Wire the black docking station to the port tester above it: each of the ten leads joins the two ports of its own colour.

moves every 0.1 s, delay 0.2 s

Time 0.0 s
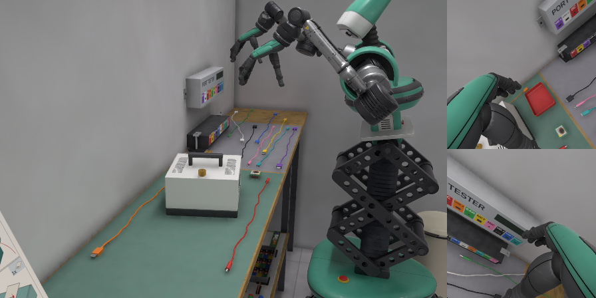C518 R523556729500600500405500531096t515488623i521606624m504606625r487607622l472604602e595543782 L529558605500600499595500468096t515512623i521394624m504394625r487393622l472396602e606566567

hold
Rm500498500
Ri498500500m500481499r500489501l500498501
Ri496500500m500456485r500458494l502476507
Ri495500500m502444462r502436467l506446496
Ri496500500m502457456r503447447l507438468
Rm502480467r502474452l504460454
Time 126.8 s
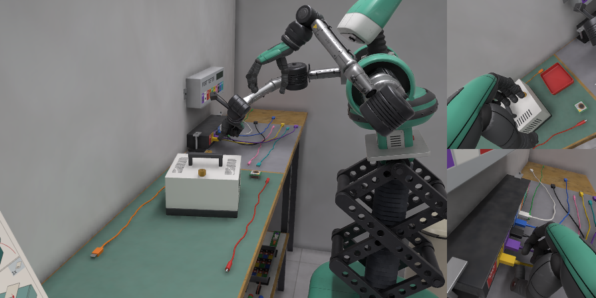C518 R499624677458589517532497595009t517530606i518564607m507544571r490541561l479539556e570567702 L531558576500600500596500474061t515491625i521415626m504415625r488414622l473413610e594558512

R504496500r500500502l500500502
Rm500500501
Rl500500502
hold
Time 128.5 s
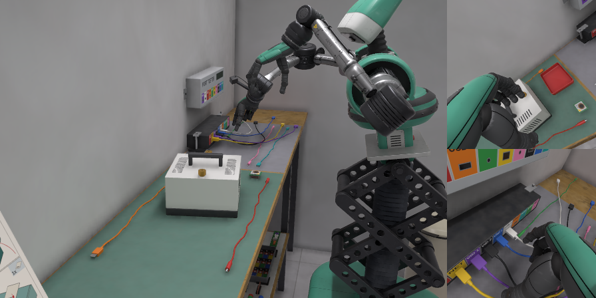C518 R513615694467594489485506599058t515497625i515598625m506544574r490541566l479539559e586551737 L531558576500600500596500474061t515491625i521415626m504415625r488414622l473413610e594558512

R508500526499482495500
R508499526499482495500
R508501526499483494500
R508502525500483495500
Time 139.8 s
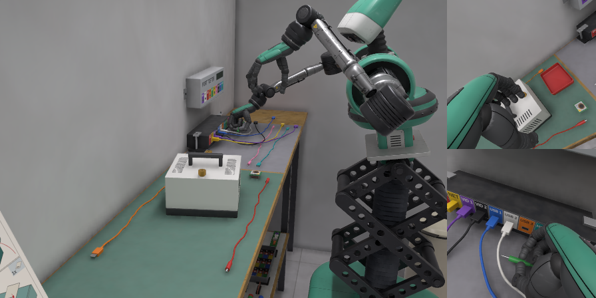C518 R515630718491589456402500520000t518536606i519554608m506544567r490541560l479541554e620560760 L531558576500600500596500474061t515491625i521415626m504415625r488414622l473413610e594558512

R506483501500508499500m500501499
R507483502499514499500t500504498l500500499
R505486502499518500500r500501499
R503490503500519500500t500505498i501495498m500500499r500501498l500500499
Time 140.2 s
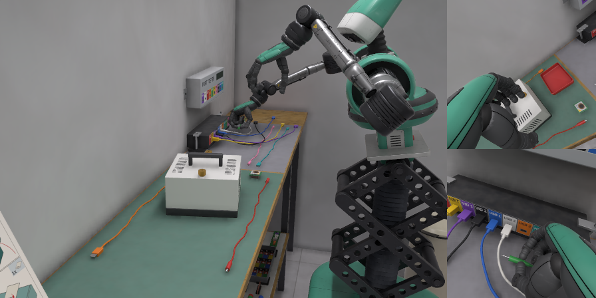C518 R517625718488589456404501528000t518536606i519554608m507544566r490542559l479541554e624559761 L531558576500600500596500474061t515491625i521415626m504415625r488414622l473413610e594558512

R502493504500519500500t500506498i501495497m500500498l500500498
R502494505500520500500t500505498r500501498l500501498
R502495504500520500500t500503499i501496498l500500499
R502495503500519500500t500504498e493497498
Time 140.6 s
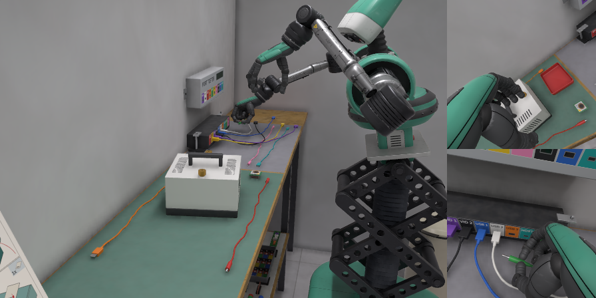C518 R518621720476589461415500553000t518536606i519554608m507544565r490542557l478541552e625559761 L531558576500600500596500474061t515491625i521415626m504415625r488414622l473413610e594558512

R501496503500519499500t500503498m500500501r500499501l501500501
R501496504500519499500l501500501
R502499504500519500500t500504498i500495497
R502499504500519500500t500504498i500496497
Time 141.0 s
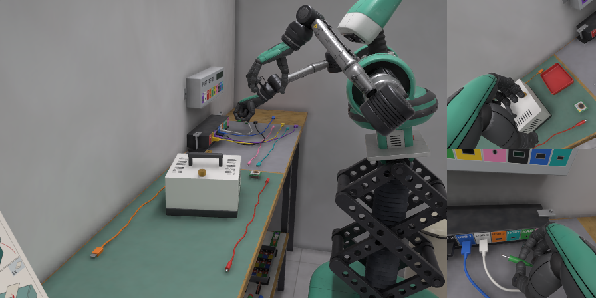C518 R518619722466589469433500574000t518536606i519554608m507544564r490542557l478541552e622559760 L531558576500600500596500474061t515491625i521415626m504415625r488414622l473413610e594558512

R502499503500519500500
R501500503500520499500i501496497
R501501503500520499500i501496498
R501502504500519500500
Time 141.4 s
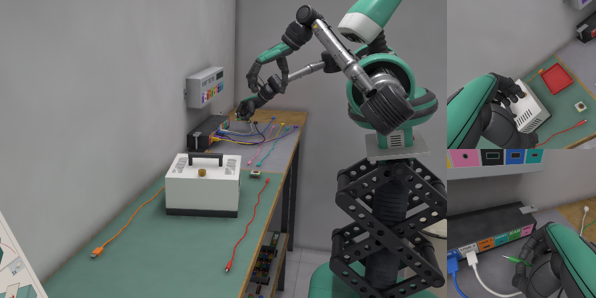C518 R518619724459589480456500590000t517536606i519554608m507544565r490542558l479541552e617559759 L531558576500600500596500474061t515491625i521415626m504415625r488414622l473413610e594558512

R502503504501519500500
R502504504501519500500
R501504504500519500500
R501504504500519499500
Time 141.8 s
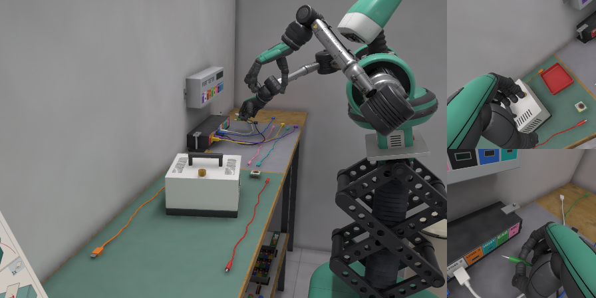C518 R519620726455589492483500599000t517536606i519554608m507544565r490542558l479541552e609561755 L531558576500600499596500474061t515491625i521415626m504415625r488414622l473413610e594558512

R501504504500520499500e480501488
R499505504500519500500
R494510505500517500500
R489515506500515500500
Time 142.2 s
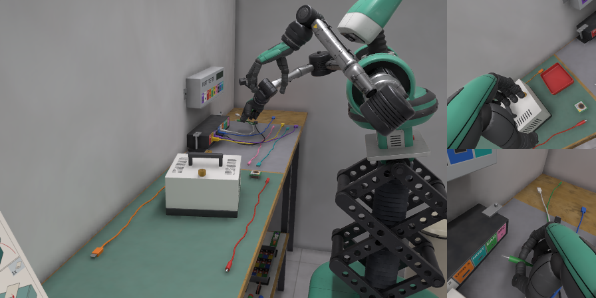C518 R519622728455589505511500599000t517536606i519554608m507545565r490542558l479541552e602562751 L531558576500600499596500474061t515491625i521415626m504415625r488414622l473413610e594558512

R486515505501509500500
R488511504500504500500
R493506502
R498501501500500500500
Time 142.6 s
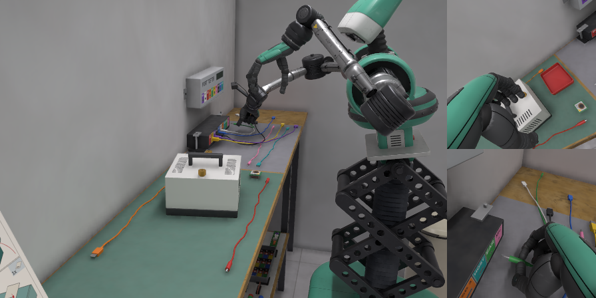C518 R515628731456589513528500596000t517536606i519554608m507545565r490542558l479541552e595565746 L531558576500600500596500474061t515491625i521415626m504415625r488414622l473413610e594558512

hold
hold
R499500501500501499500
R498500501
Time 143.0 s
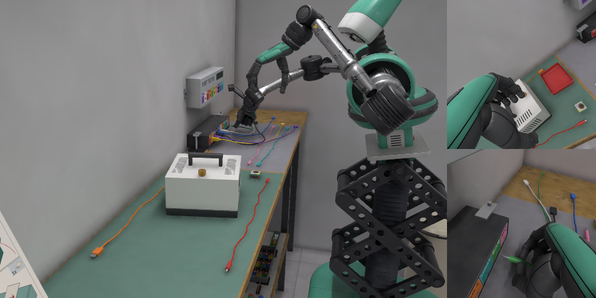C518 R514628731456589513529500596000t517536606i519554608m507545565r490542558l479541552e595565745 L531558576500600500596500474061t515491625i521415626m504415625r488414622l473413610e594558512

R497499501500502499500
R498499501500502499500
R499499501
R499500501
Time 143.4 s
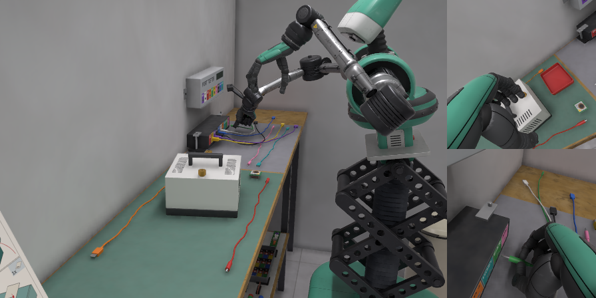C518 R513628732458590514531500595000t517536606i519554608m507545565r490542558l479541552e593565744 L531558576500600500596500474061t515491625i521415626m504415625r488414622l473413610e594558512

hold
hold
R500499500499500497500
R500498500498499496500
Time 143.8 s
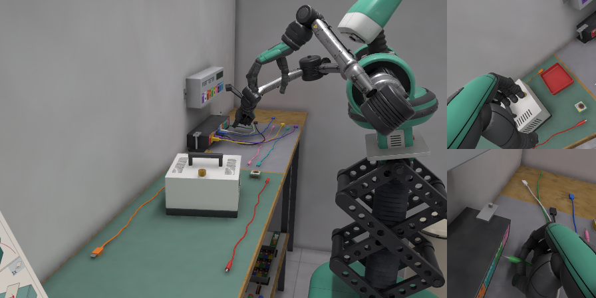C518 R512628732458590514531500595000t517536606i519554608m507545565r490542558l479541552e593565744 L531558576500600500596500474061t515491625i521415626m504415625r488414622l473413610e594558512

R498498501499499497500
R496499502500500498500
R496499501
R496499500
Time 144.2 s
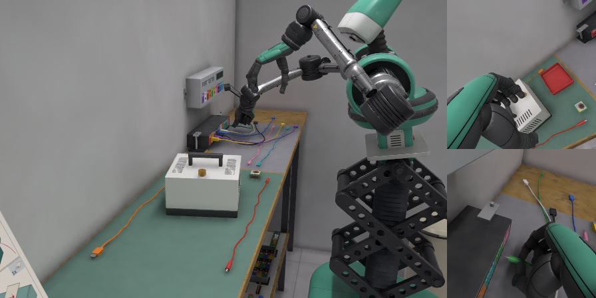C518 R512628732462592512531500595000t517536606i519554608m507545565r490542558l479541552e592565743 L531558576500600500596500474061t515491625i521415626m504415625r488414622l473413610e594558512

hold
hold
Ri501495497
Rt501503499i500496497
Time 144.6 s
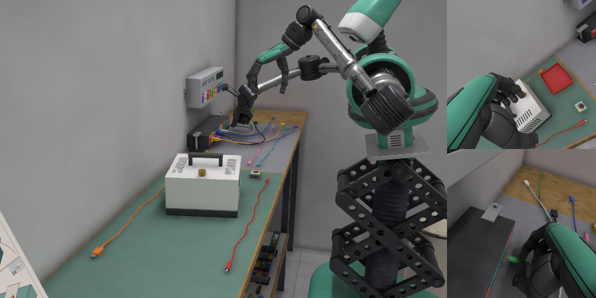C518 R511628732463592513531499595000t517536606i519554608m507544565r490542558l479541552e592565743 L532558576500600500596500474061t515491625i521415626m504415625r488414622l473413610e594558512

Rt501504499
Rt501505498i501495497m500500499r500501499l500500499
Rt501504498
Rt501505498
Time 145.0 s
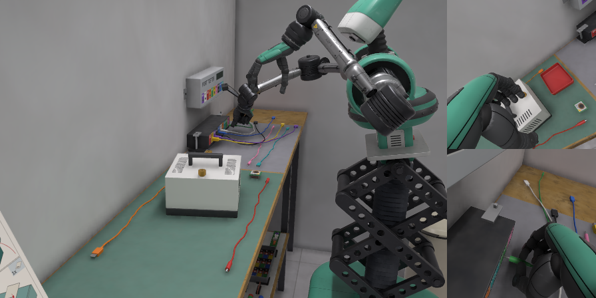C518 R511628732463592513531500595000t517536606i519554608m507544565r490542558l479541552e592565743 L532558576500600500596500474061t515491625i521415626m504415625r488414622l473413610e594558512

Ri501494496m500500499
Rt501507497i501493496
R498500501t502513493i502487491m500500501l500500501
R496500501500501501500t503520487i504481485m500500501
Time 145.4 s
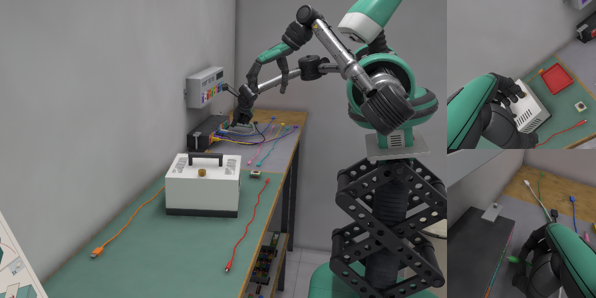C518 R511628732463592513531500595000t517536606i519554608m507545564r490543557l478541551e592565743 L532558576500600500596500474061t515491625i521415626m504415625r488414622l473413610e594558512

R494500502500502502500t504523485i505479483l500501500
R493500502500502502500m500500499
R492499503501502501500r500500499
R493499503501502501500i505478482
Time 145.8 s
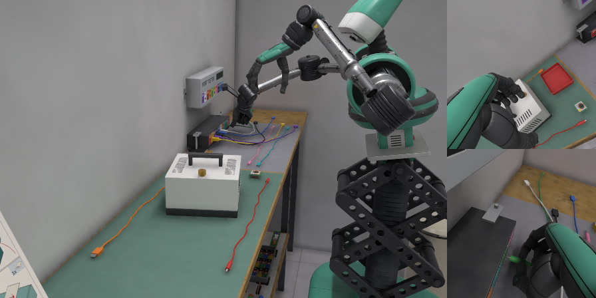C518 R509628732462591513532500595000t516537606i519554608m507545564r490543557l478542552e591565742 L532558576500600500596500474061t515491625i521415626m504415625r488414622l473413610e594558512

R493499503m500501499
hold
hold
R497499501t506520487i505480484
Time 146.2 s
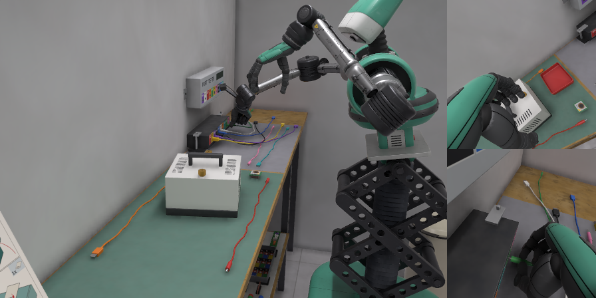C518 R509628733461591514534499594000t515537606i519554608m507545563r490543556l478542551e590565741 L532558576500600500596500474061t515491625i521415626m504415625r488414622l473413610e594558512

R498500501t503510495i502490494
R498500501t500499500i500499500
Ri500501500
Rt500498500i500502500
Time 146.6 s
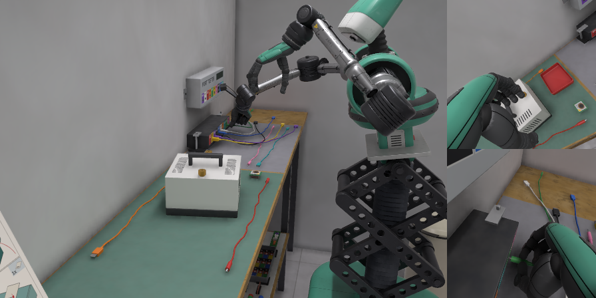C518 R509628733461591514534500594000t515537606i519554608m507545563r490543556l478542551e590565741 L532558576500600500596500474061t515491625i521415626m504415625r488414622l473413610e594558512

Rt500497500i499503500
R500500500t500495502i499504500
Rt501493502i499508499m500499505r500499502l501498503
Rt502496500i499506499m500499506r500498506l500499503
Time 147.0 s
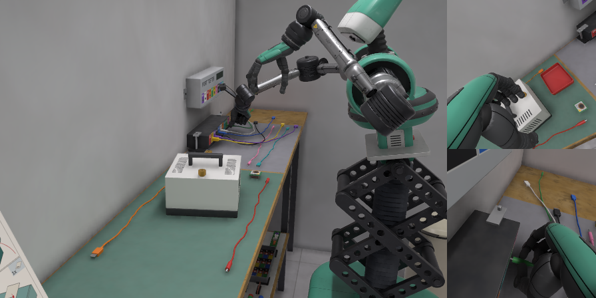C518 R508628733461591514534500594002t515534606i518557608m507545563r490543556l478542551e590565741 L531558576500600500596500474061t515491625i521415626m504415625r488414622l473413610e594558512

Rt503500499i500502499m500498511r500498510l501498505
R501500500500499500500t502505499i501495500l501498506
R503500499500498501500i501495500
R505500499500497501500t500504500i500495500
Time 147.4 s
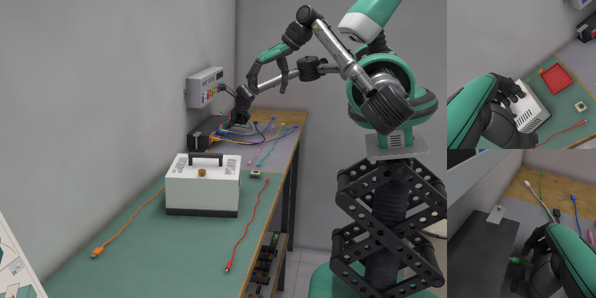C518 R508628733461591514534500594007t517530606i518563607m507543571r490540564l478540556e590565741 L531558576500600500596500474061t515491625i521415626m504415625r488414622l473413610e594558512

R506500498500496501500i500495500l500500501
R507500499500496501500t500502500i500495500
R507500498500496502500t500502500i501495500
R505500499t500499500i500499500
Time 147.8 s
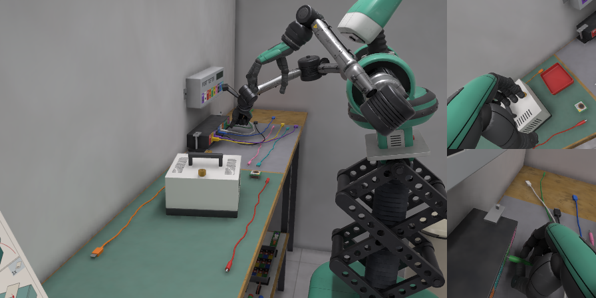C518 R510628732459590513529500596000t517535606i519556608m507543574r490541566l479539559e593565744 L531558576500600500596500474061t515491625i521415626m504415625r488414622l473413610e594558512

R502500499500499501500t501508495i502492494m500500498r500500498l500501499
R499500500t502516489i503485488m500500497r500500497l501500497
R497500500500502500500t503522485i505480484m500500497
R495500501500504500500m500500497r500500497l501500497
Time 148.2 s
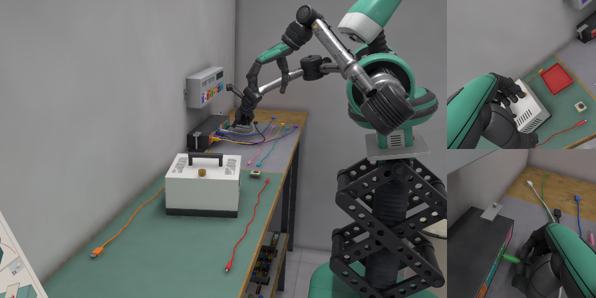C518 R511628732457589511526500596000t518536606i519554608m507543573r490541566l479539559e594565745 L532558576500600500596500474061t515491625i521415626m504415625r488414622l473413610e594558512

R493500501500504500500t504523485i505478484m500500497r500500497l500500497
R493499502t504523484i505478483m500500497
Rm500500497r500500497l500500498
R495499502500501501500t505523484i505477482m500500497r500500497l500501498
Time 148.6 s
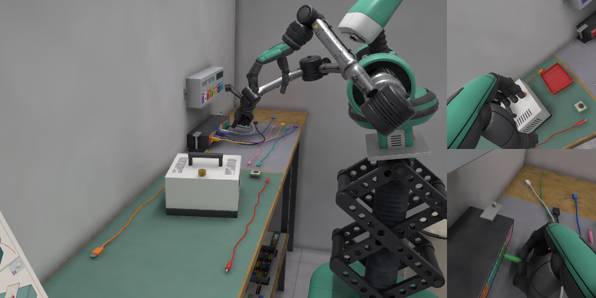C518 R511629732458590513531500595000t516537606i519554608m507543569r490540562l479539555e593566743 L532558576500600500596500474061t515491625i521415626m504415625r488414622l473413610e594558512

hold
Rm500500497r500501497l500501498
R493498502
R492498502
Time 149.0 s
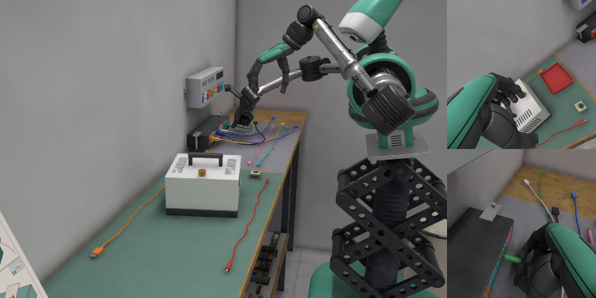C518 R511629732458590514531500595000t515537606i519554609m507543566r491540559l479540553e592566743 L532558576500600500596500474061t515491625i521415626m504415625r488414622l473413610e594558512

R491498503t506524484m500501498r499501499l500501499
R491498503
R491498503
Ri506477481m500501499r500501499
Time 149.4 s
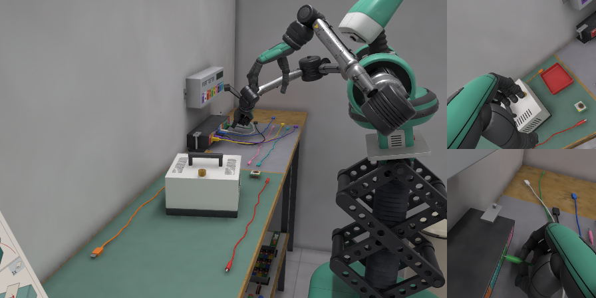C518 R510629733458590514531500595000t513538606i519553609m507544564r490542557l478541551e592566743 L532558576500600500596500474061t515491625i521415626m504415625r488414622l473413610e594558512

hold
hold
R491498502
R490498502
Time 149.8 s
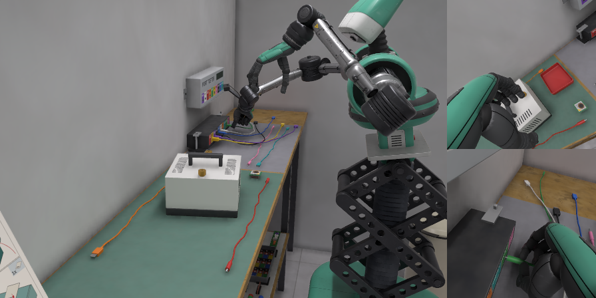C518 R510629733458590514532500595000t512538606i519553609m507545562r490543556l478541551e592566743 L532558576500600500596500474061t515491625i521415626m504415625r488414622l473413610e594558512

R489498502
R489498501
hold
hold
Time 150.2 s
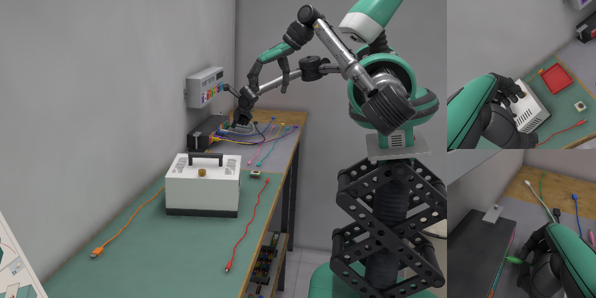C518 R510629733458590514532500595000t511538606i519553609m507545562r490543556l478541551e592566742 L532558576500600500596500474061t515491625i521415626m504415625r488414622l473413610e594558512

R488497500
R487496500
hold
R491498499
hold
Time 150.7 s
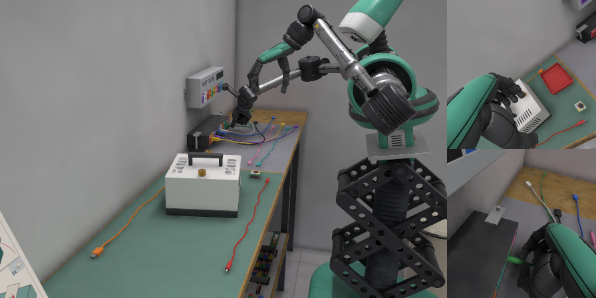C518 R508628733458590514532500595000t511538606i519554609m507545562r490543556l478541551e591566742 L532558576500600500596500474061t515491625i521415626m504415625r488414622l473413610e594558512

hold
R496499500t509521486i505479483m500500501
R500500500t508511494i502490492m500499505r500499502l500500503
R501500500t506497500i500505498m500497508r500498505l501498507
Rt505492502i499511499m499499507r500498509
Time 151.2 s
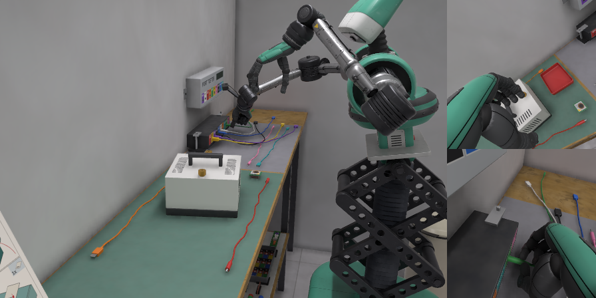C518 R509628733458589514532500595000t511538606i519554609m507545564r490542556l478541551e591565743 L532558576500600500596500474061t515491625i521415626m504415625r488414622l473413610e594558512

R499499500t505490502i497512499m499500506l500499503
Rt504491502m500501505l500500502
R501496500t502497499i499502500m500500504r500500502l500500502
R502491499t500501499
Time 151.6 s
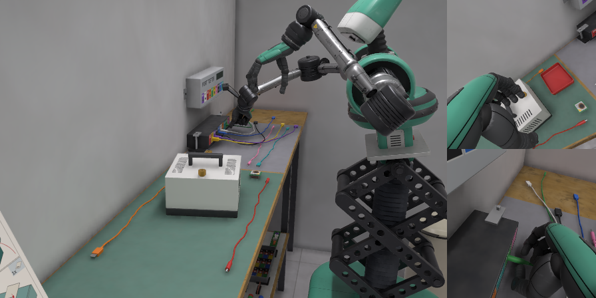C518 R509628733457589514531500595011t518529607i518565607m506543572r490540565l478539557e592565743 L531558576500600500596500474061t515491625i521415626m504415625r488414622l473413610e594558512

R508487497
R513485496
R514487496
R510491498
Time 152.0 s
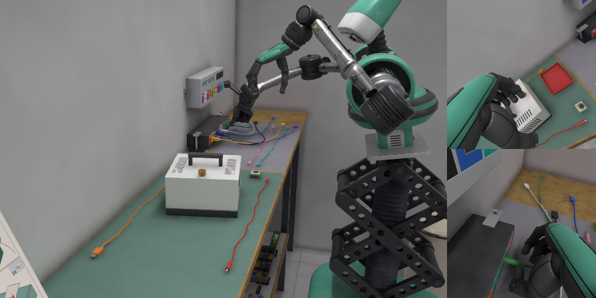C518 R512624732457589514531501595010t518529606i518565607m506543574r490540566l479539559e594564745 L531558576500600500596500474061t515491625i521415626m504415625r488414622l473413610e594558512

R505496499
hold
hold
R501496500
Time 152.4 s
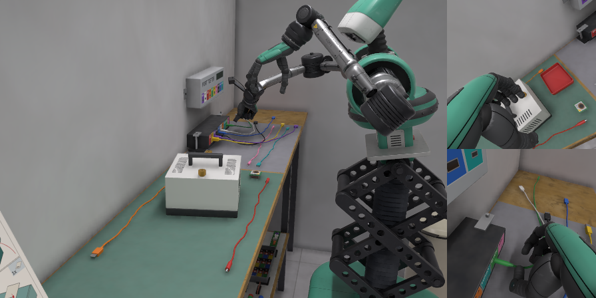C518 R514621731457589514531501595009t518530606i518565607m506543574r490540566l479539559e595563746 L531558576500600500596500474061t515491625i521415626m504415625r488414622l473413610e594558512

R501490500
R500482500
R500478499
R500480500
R500486500
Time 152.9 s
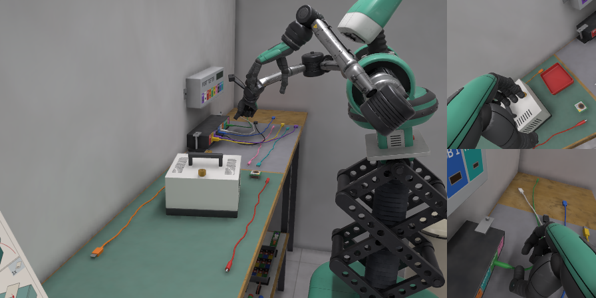C518 R514616731457589514531501595009t518530606i518565607m506543574r490540566l479539559e596560747 L531558576500600500596500474061t515491625i521415626m504415625r488414622l473413610e594558512

hold
R500498500
hold
hold
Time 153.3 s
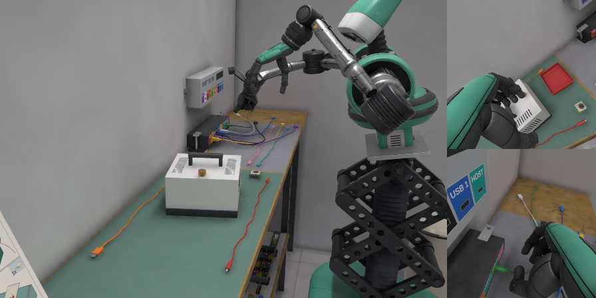C518 R514611731457589514531501595009t518530606i518565607m506543574r490540566l479539559e596559747 L531558576500600500596500474061t515491625i521415626m504415625r488414622l473413610e594558512

B502496496
B506486486
B512471472
B517457460
B520449452
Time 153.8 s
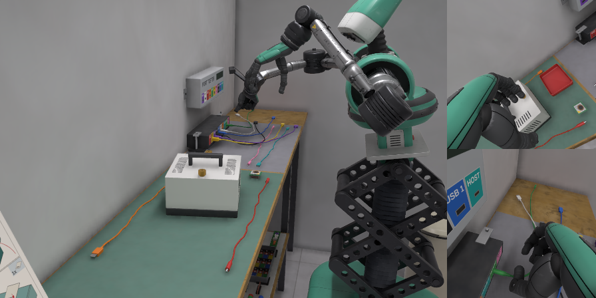C518 R517611737458589516534500594009t518530606i518565607m506543574r490540566l479539559e599559754 L530558581500600500596500471061t515491625i521415626m504415625r488414622l473413610e589558520

B520449451
B518455457
B513467468
B507483482
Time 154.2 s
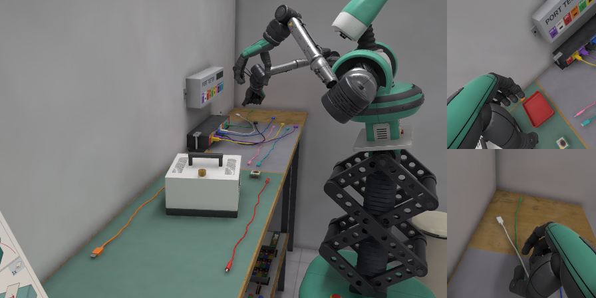C518 R530612777460590520546501589009t518530606i518565607m506543574r490540566l479539559e614559781 L522558622500600499591499458061t515491625i521415626m504415625r488414622l473413610e572558550

hold
hold
hold
hold
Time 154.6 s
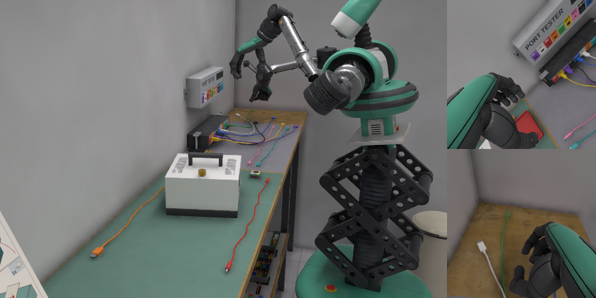C518 R536612789461589522550501587009t518530606i518565607m506543574r490540566l479539559e619559787 L521558634500600499589500454061t515491625i521415626m504415625r488414622l473413610e569558557

R501501504500500500500
hold
hold
hold
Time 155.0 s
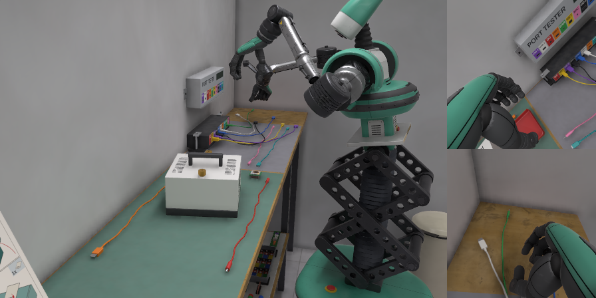C518 R536612788461589522550500587009t518530606i518565607m506543574r490540566l479539559e619559787 L521558633500600499589500454061t515491625i521415626m504415625r488414622l473413610e569558557

hold
hold
R503500497500503500500
R506500493500506500500
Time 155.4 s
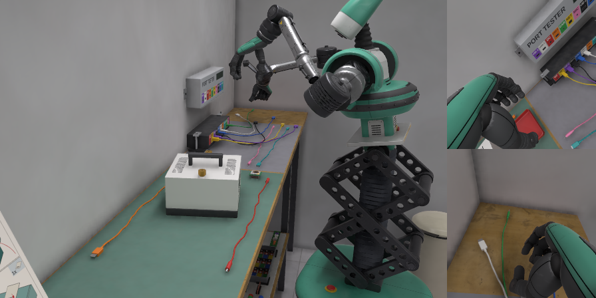C518 R536611788461589522550500587009t518530606i518565607m506543574r490540566l479539559e618559787 L521558633500600500589500454061t515491625i521415626m504415625r488414622l473413610e569558557

R509501487500511500500e491498495
R513502482500516500500e486495492
R515502480500518500500e485493491
R515503480500518500500e485493491
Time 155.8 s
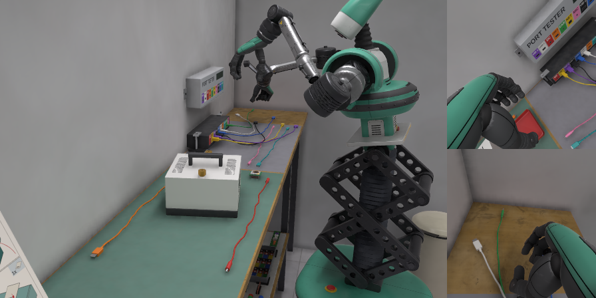C518 R538612784464589527560500580009t518530606i518565607m506543574r490540566l479539559e615558785 L521558633500600500589500454061t515491625i521415626m504415625r488414622l473413610e569558557

R515503481500518500500e484487489
R515503481500519499500e484482488
R515501480500519500500e485481487
R516503480499519500500e488486489
